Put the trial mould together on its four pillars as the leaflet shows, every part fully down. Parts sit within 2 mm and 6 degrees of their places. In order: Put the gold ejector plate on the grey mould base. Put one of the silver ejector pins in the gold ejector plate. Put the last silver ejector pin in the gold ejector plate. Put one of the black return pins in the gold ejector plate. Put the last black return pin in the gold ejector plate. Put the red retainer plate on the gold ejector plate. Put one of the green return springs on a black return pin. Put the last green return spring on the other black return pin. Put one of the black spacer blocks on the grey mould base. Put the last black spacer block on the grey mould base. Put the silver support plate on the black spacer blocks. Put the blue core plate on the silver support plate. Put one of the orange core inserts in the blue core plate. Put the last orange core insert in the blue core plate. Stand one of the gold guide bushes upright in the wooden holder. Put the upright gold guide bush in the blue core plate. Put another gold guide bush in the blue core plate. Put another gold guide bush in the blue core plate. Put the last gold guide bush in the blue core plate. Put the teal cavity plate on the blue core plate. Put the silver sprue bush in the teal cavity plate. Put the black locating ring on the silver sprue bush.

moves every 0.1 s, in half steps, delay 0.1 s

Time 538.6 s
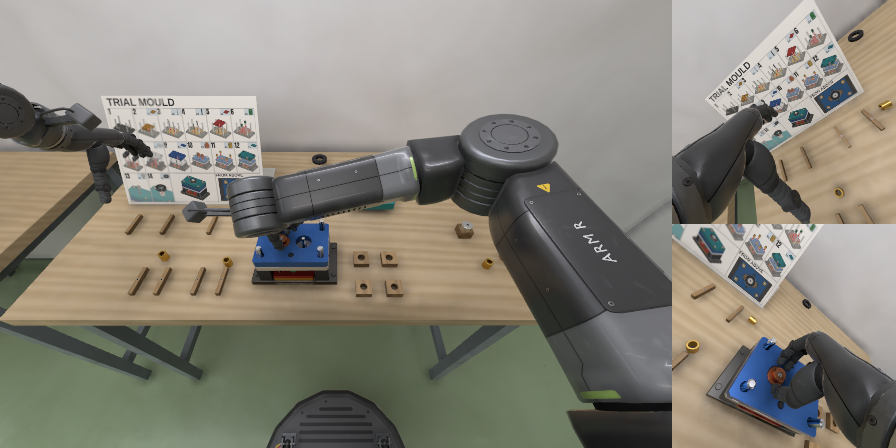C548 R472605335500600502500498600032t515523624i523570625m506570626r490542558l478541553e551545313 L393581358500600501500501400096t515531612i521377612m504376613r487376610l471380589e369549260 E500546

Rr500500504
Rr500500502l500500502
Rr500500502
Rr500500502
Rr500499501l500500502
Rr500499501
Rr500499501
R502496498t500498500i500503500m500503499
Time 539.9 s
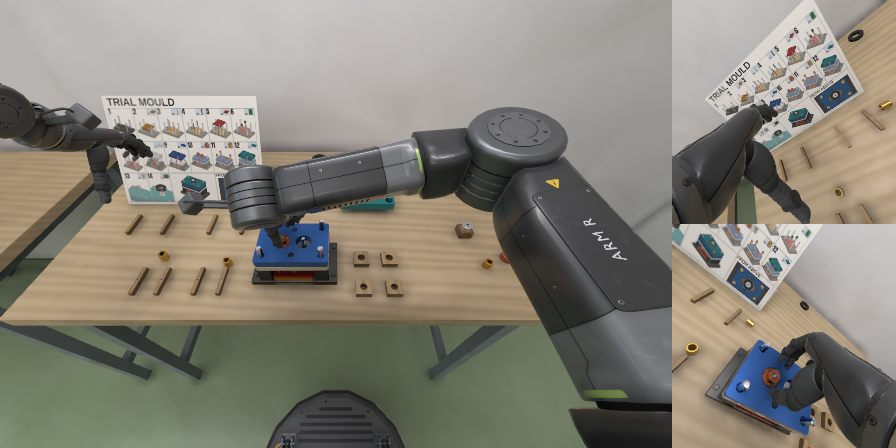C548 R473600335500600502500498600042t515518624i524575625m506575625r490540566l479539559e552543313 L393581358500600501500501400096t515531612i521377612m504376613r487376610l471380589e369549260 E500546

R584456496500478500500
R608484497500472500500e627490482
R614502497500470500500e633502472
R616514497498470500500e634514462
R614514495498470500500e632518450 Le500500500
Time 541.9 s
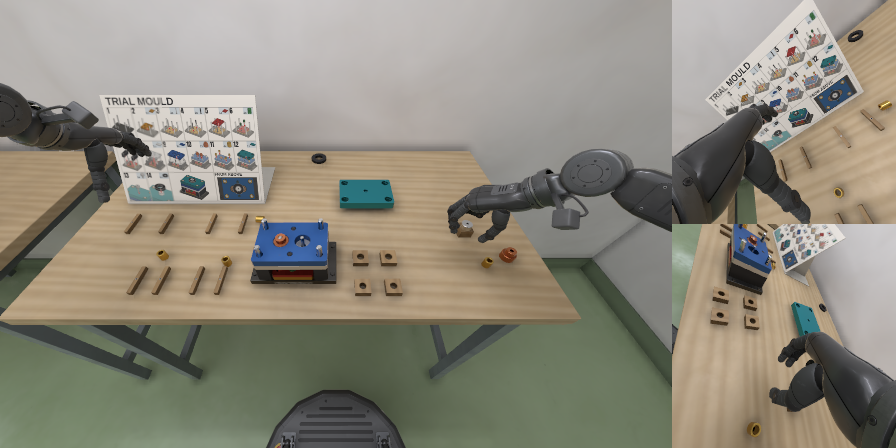C548 R579605338500600501416499555042t515518624i524575625m506575625r490540566l479539559e635552258 L392581358500600501500501400096t515531612i521377612m504376613r487376610l471380589e368549260 E500546

R612514497500468498500
R612516497500468498500
R608518497500470498500
R584530500500476500500
R558540499500484498500
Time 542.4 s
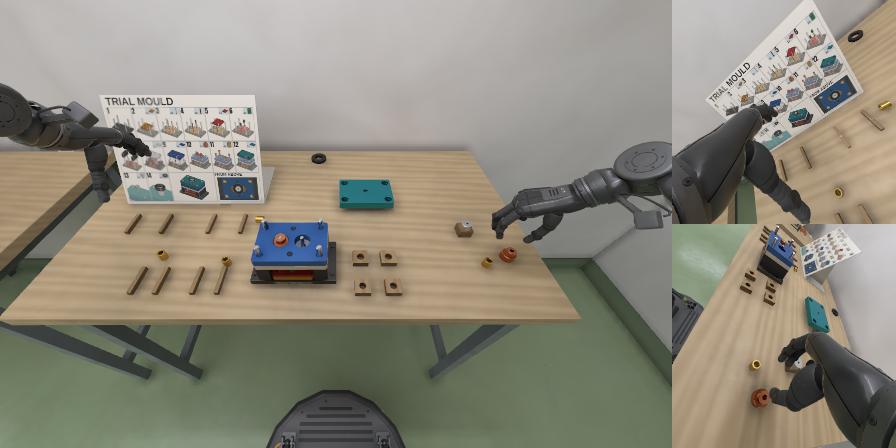C548 R606609338499600501405499532042t515518624i524575625m506575625r490540566l479539559e635553257 L392581358500600501500501400096t515531612i521377612m504376613r487376610l471380589e368549260 E500546

R530538499500492498500
R510524500500496498500
R500510500
hold
R500500498
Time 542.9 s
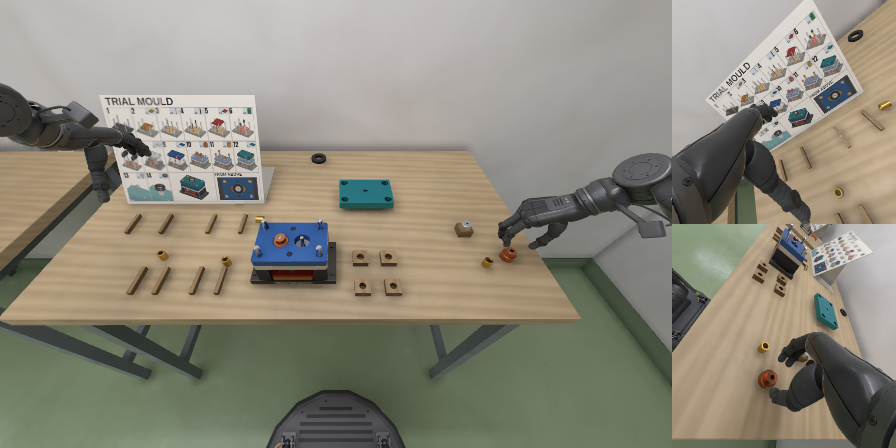C548 R611616339500600501404500526042t515518624i524575625m506575625r490540566l479539559e634556260 L392581358500600501500501400096t515531612i521377612m504376613r487376610l471380589e368549260 E500546

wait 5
R498498500
hold
hold
hold
R498504498
R498514498
R498526500
R498530500e498502508
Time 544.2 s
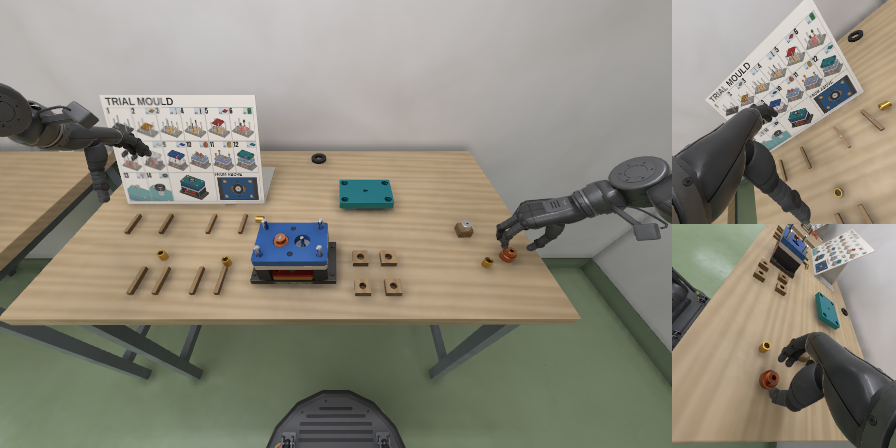C548 R611617338500600500404500526042t515518624i524575625m506575625r490540566l479539559e634556260 L392581358500600501500501400096t515531612i521377612m504376613r487376610l471380589e368549260 E500546

R498526500
R498518500500500500500
hold
hold
hold
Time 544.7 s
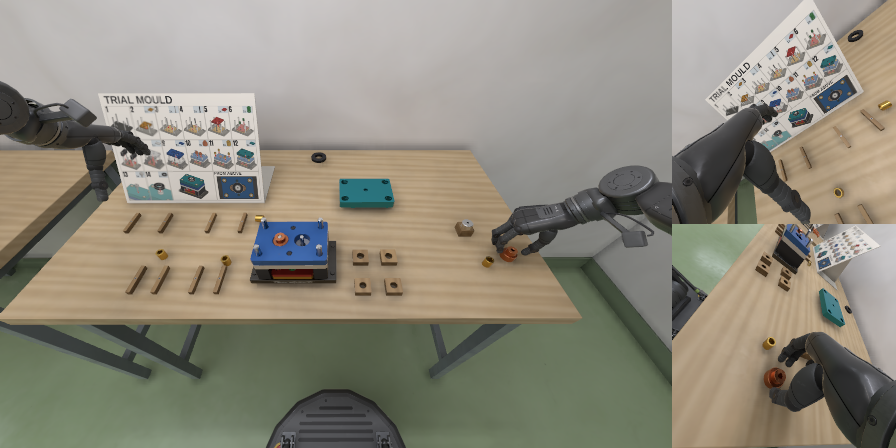C548 R610622338500600500404500526042t515518624i524575625m506575625r490540566l479539559e633556261 L392580357500600501500501400096t515531612i521377612m504376613r487376610l471380589e368549260 E500546

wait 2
Rt500506500i500495500m500496500
hold
Rt500506500i500495500m500496500
Rt500504500i500495500m500496500
Rt500504500i500495500m500496500
Rt500504500i500495500m500496500
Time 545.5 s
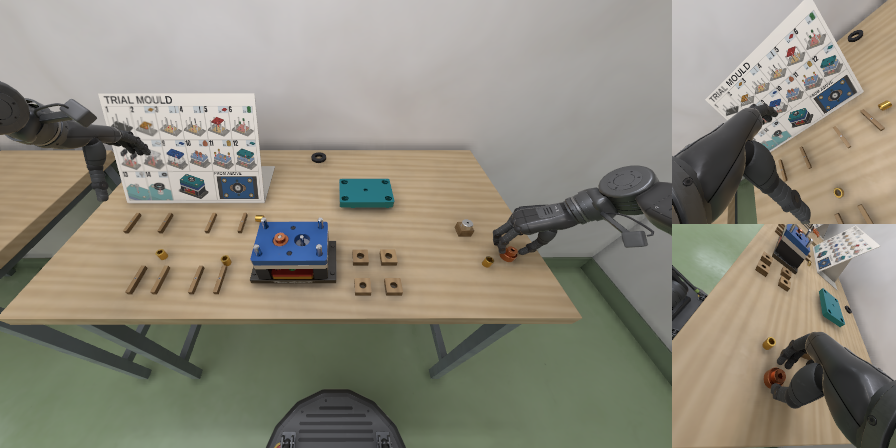C548 R610622338500600500404500527030t515525624i524569625m506570625r490540566l479539559e633556261 L392580358500600501500501400096t515531612i521377612m504376613r487376610l471380589e368549260 E500546

Rt500504500i500495500m500496500
Rt500504500i500495500m500496500
Rt500499500i500495500m500496500
Ri500495500m500496501
Ri500499500m500496501
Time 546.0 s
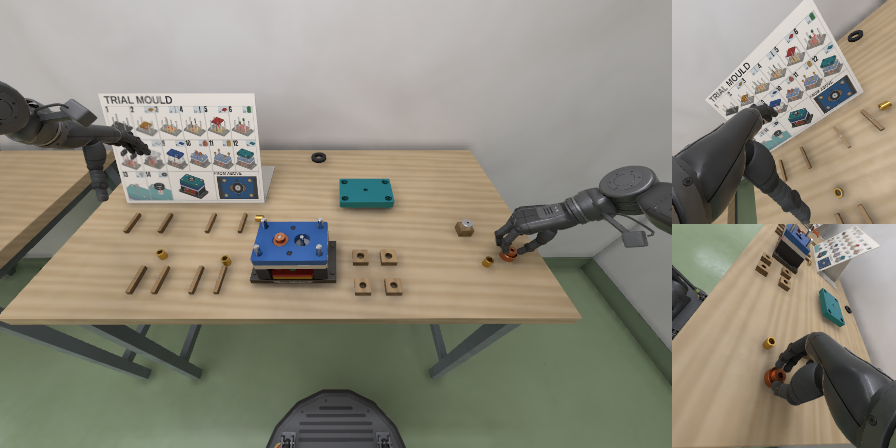C548 R610622338500600500404500527019t515529625i524562626m506564625r490540566l479539559e633556261 L392580358500600501500501400096t515531612i521377612m504376613r487376610l471380589e368549260 E500546

Rm500495500
Rm500494500
Rt500502500i500498500m500499500
Rt501507499i500496499m500498499r500500499
Rt501509498i499495499m500498498r500500497l500500498
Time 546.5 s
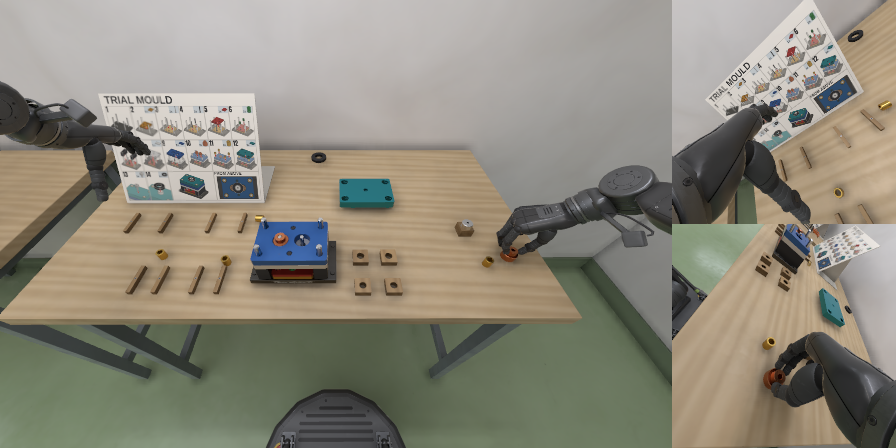C548 R610622339500600500404500527018t515526625i524560626m506559626r490540566l479539559e633556261 L392580358500600501500501400096t515531612i521377612m504376613r487376610l471380589e368549260 E500546

Rm500497498l501500497
Rt500509498m500496498r500500497
Rt500510498i499495498m500495498r500500497l501501497
Rr500500497
Rt501510497r500500497l500500498
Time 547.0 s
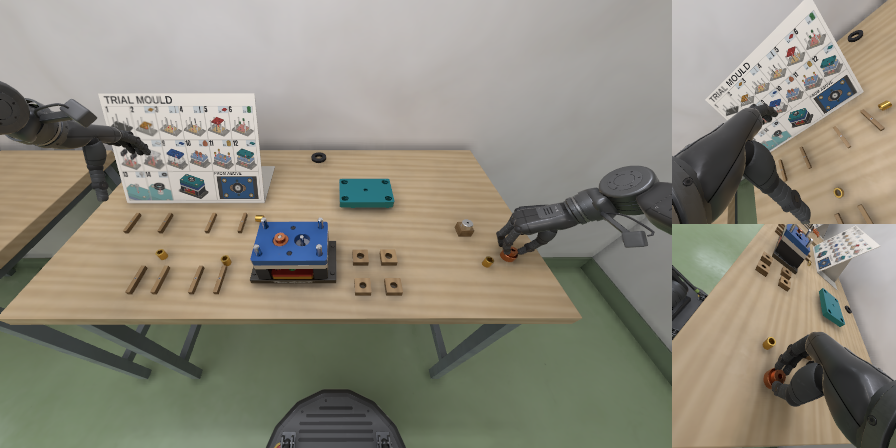C548 R610622338500600500404500527016t515528624i523559626m506559625r490540562l479539556e633556261 L392580358500600501500501400096t515531612i521377612m504376613r487376610l471380589e368549260 E500546

Rr500500497l500500498
R500490498
R496478498
R478456499r500501498l500501498
R454442500
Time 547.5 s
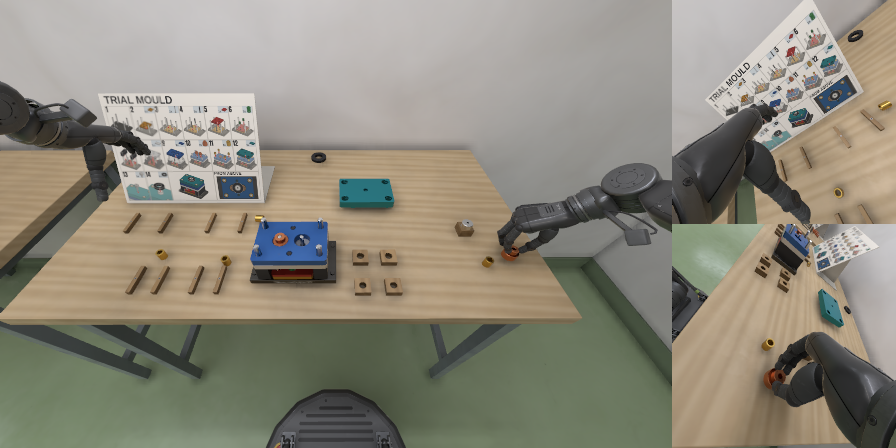C548 R610620338500600500404500527016t515529624i523559625m506559625r491540558l479540553e633556261 L392580357500600501500501400096t515531612i521377612m504376613r487376610l471380589e368549260 E500546

R424446499
R400462501t501512497i499494498m500494497r499501499l500501499
R386472501t501514497i499493498e495488514
R380474501m500493497r499502499e491488524
R382474499t501514496e489488529
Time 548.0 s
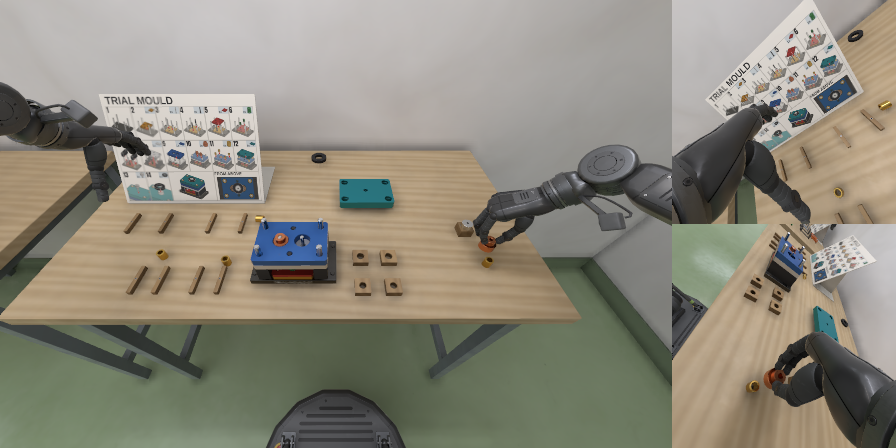C548 R589611338500600500404500527015t515529624i524559626m506559625r490541556l478541551e633554261 L392580358500600501500501400096t515531612i521377612m504376613r487376610l471380589e368549260 E500546

R382476497e486492537
R384474499500500502500r500501500e482490543
R384474501e478488547
R384476499e474486551
R384474499e467486560
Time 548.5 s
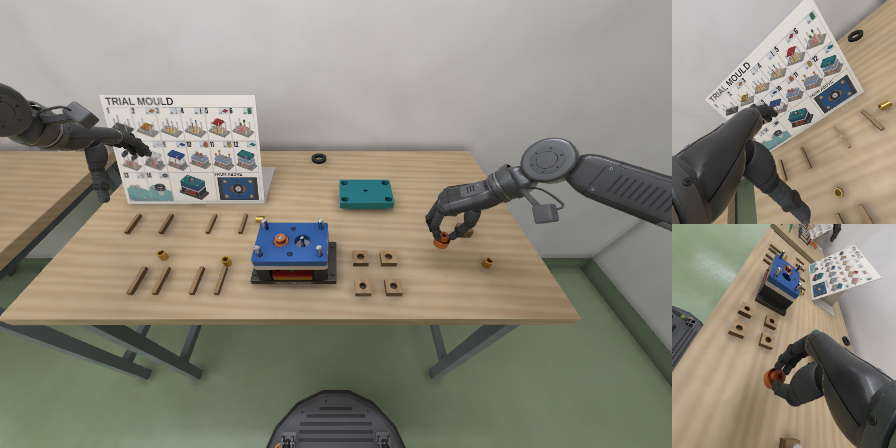C548 R560606338500600500404500527015t515529624i524559626m506559625r490543556l478541551e629551270 L392581358500600501500501400096t515531612i521377612m504376613r487376610l471380589e368549260 E500546

R384476499e461486564
R384474501e453480566
R384474499e447472566
R384474497
R388478497
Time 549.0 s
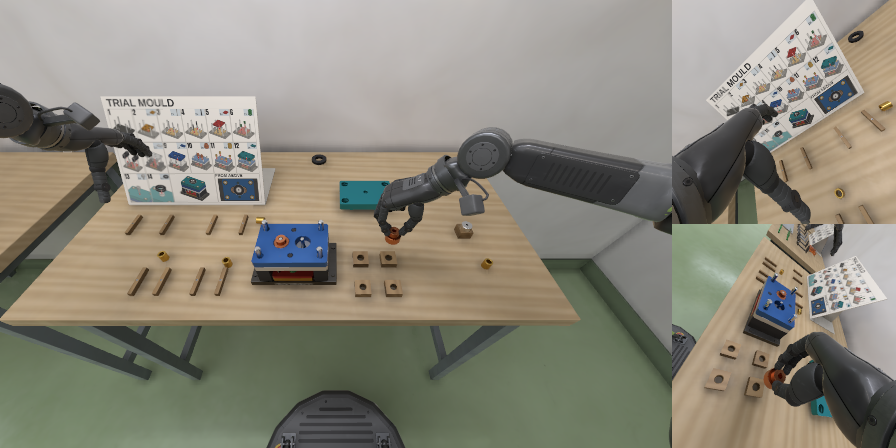C548 R531600337500600500404500526015t515529624i524559626m506559625r490543556l478541551e619547286 L392581358500600501500501400096t515531612i521377612m504376613r487376610l471380589e368549260 E500546

R386472501
R386474501e423474562
R384474499e415468558
R386474497
R390476497
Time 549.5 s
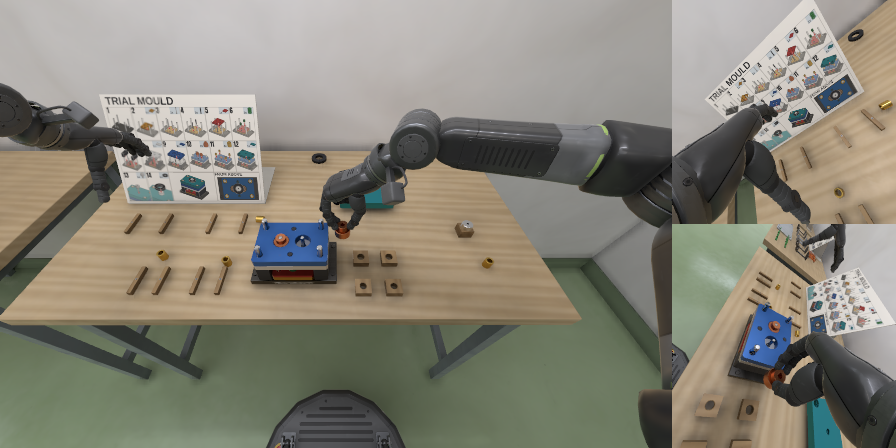C548 R502595336500600500404500526015t515529624i524559626m506559625r490543556l478541551e600540300 L392581358500600501500501400096t515531612i521377612m504376613r487376610l471380589e368549260 E500546

R406490498
R424502499
R458512500e461498518
R484514499
R500510498
